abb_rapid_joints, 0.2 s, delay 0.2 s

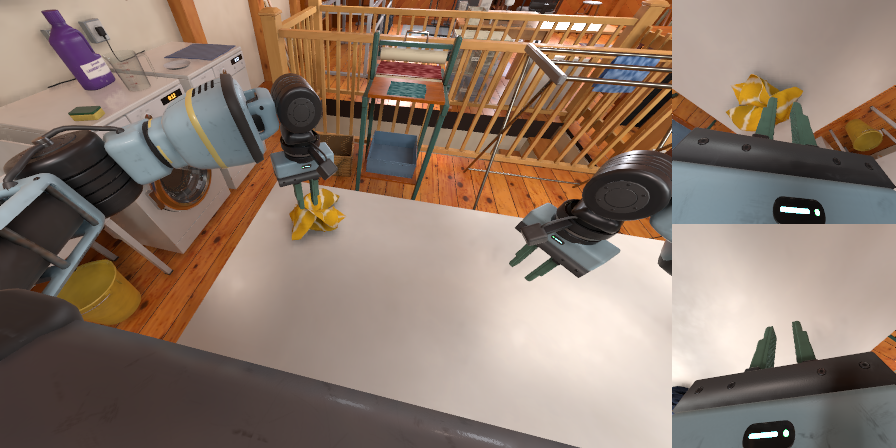R joints 107 57 -84 108 86 -90 102, 484 -294 915, 0 1 -100, 77 63 1, 24. L joints 108 31 -78 90 85 -99 93, 541 157 947, -2 -1 -100, -57 82 1, 20. Torso joints 415. Base. Head 12 50. Camera 185 16 1317, 63 13 -77, 21 -98 0
T_ROB_R: MoveAbsJ [107.3,57.0,-83.5,108.1,85.6,-90.4,101.5], vmax, fine, tool0;
T_ROB_R: g_MoveTo 24.0;
T_ROB_L: MoveAbsJ [108.5,31.4,-78.1,90.4,85.1,-98.5,93.1], vmax, fine, tool0;
T_ROB_L: g_MoveTo 20.2;
Set_torso [415.2];
Set_base [0.0,0.0,0.0];
Set_head [12.1,50.0];

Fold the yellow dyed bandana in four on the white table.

T_ROB_R: MoveAbsJ [107.4,57.1,-83.4,108.1,85.6,-90.5,101.5], vmax, fine, tool0;
T_ROB_L: MoveAbsJ [107.6,27.3,-78.1,83.8,83.6,-97.1,108.0], vmax, fine, tool0;
Set_torso [414.3];
Set_base [-0.1,0.0,0.0];
